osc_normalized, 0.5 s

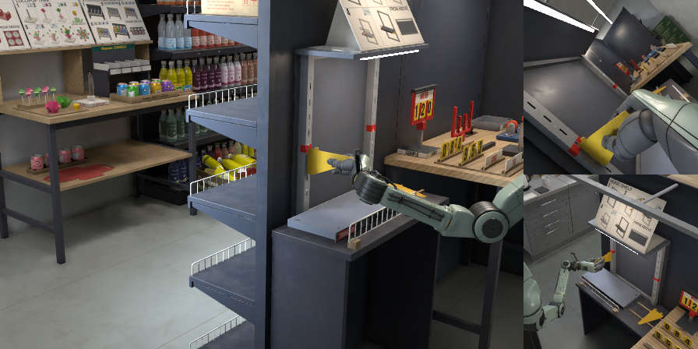R 40 744 225, 37 93 -6, 93 -37 6, 0, tips 20 45 147, 26 60 149, 5 61 148, -16 57 144. Base. Camera -1874 183 755, 88 37 -28, 39 -92 1

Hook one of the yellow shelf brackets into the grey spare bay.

[-0.003, -0.003, -0.014, 0.000, 0.000, 0.000, 1.00, -0.009, -0.148, 0.057, 0.002, 0.131, 0.063, -0.004, 0.038, 0.016, 0.000, 0.007, 0.000, 0.000, 0.000, 0.000]
